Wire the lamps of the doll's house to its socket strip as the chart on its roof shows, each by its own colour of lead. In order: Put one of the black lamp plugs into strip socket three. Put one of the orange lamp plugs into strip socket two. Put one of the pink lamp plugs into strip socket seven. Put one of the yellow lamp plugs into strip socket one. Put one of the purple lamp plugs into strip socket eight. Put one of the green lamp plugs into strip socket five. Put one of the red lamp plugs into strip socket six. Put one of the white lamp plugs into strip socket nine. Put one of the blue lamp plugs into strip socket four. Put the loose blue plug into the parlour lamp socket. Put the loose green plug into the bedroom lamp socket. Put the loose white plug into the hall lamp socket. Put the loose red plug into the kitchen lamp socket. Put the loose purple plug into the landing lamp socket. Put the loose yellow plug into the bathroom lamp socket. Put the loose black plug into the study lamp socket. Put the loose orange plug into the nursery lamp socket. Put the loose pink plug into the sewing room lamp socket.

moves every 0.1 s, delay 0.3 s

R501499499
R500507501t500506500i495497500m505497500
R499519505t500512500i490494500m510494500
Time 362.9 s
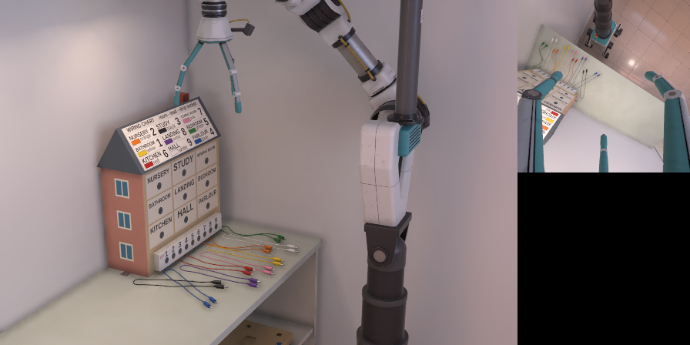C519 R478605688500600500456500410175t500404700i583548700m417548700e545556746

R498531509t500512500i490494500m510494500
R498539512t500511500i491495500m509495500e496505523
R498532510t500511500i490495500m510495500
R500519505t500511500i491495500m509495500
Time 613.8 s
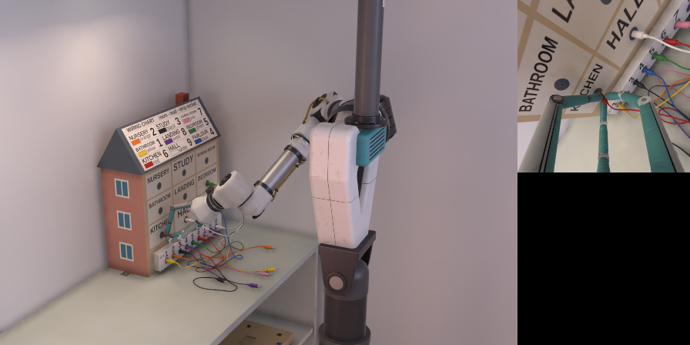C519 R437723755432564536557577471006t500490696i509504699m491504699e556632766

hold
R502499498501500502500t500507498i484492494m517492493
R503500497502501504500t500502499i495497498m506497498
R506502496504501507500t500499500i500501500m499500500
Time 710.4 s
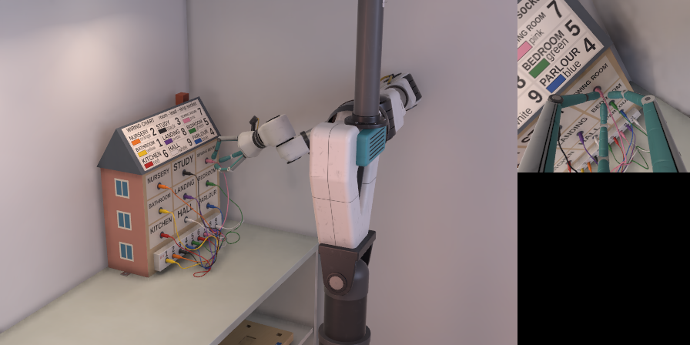C519 R473683810435551557562579500018t500485699i514508699m487508699e606617762

R528496479
R520497484
R513498489
R507498493
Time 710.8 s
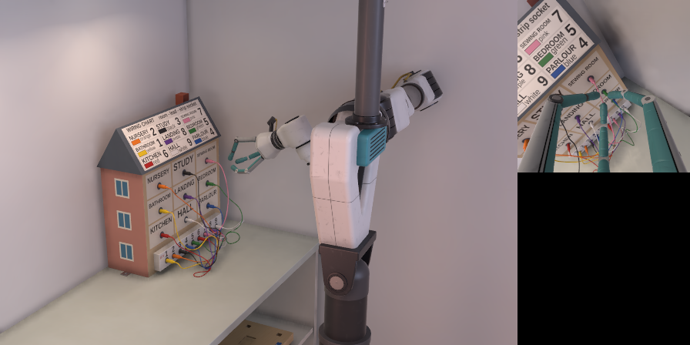C519 R487681801435551557562579500018t500485699i514508699m487508699e618614755

R504499496
hold
hold
R500498498
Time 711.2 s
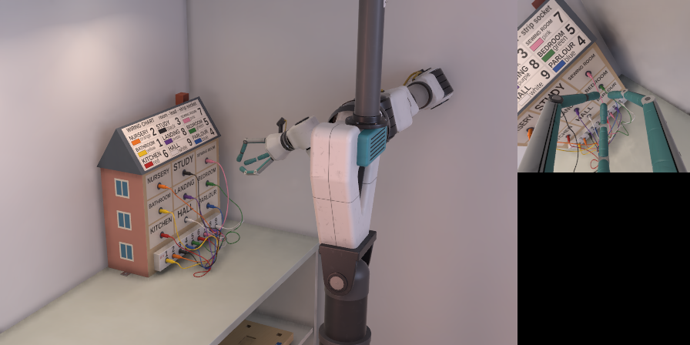C519 R492681797435551557562579500018t500485699i514508699m487508699e623612752

hold
hold
hold
hold
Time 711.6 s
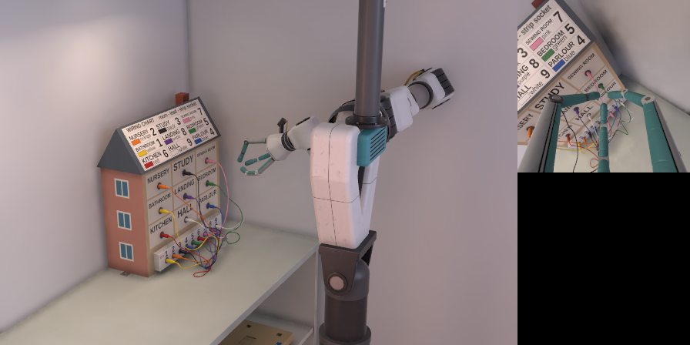C519 R493681797435551557562579500018t500485699i514508699m487508699e624612752

hold
hold
hold
hold
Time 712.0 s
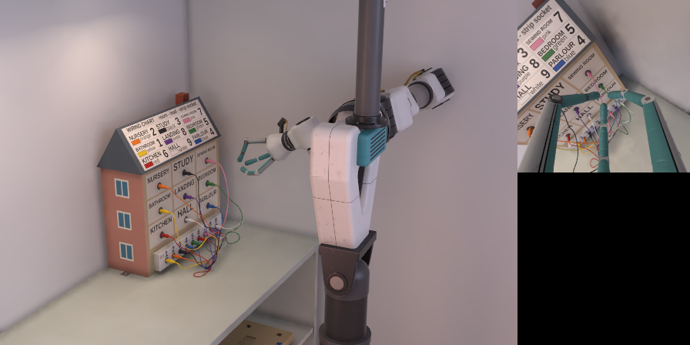C519 R493681797435551557562579500018t500485699i514508699m487508699e624612752

done
